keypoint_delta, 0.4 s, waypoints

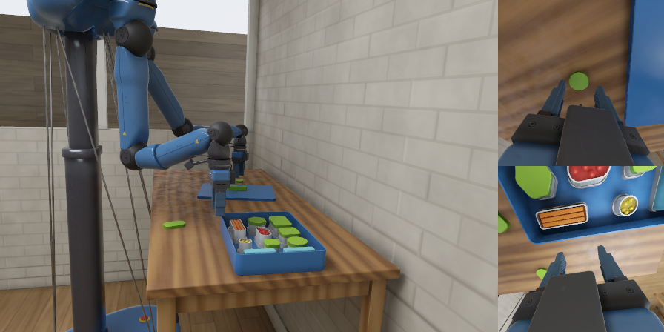R -79 327 1061, 0 100 0, 22 0 -97, 62. L -38 391 1880, -1 100 -1, -37 -1 -93, 56. Base. Camera 434, 1 18 98, 100 -4 0

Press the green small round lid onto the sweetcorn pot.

R500500500500500500500500500 L506506501499501502502500501 B500500500
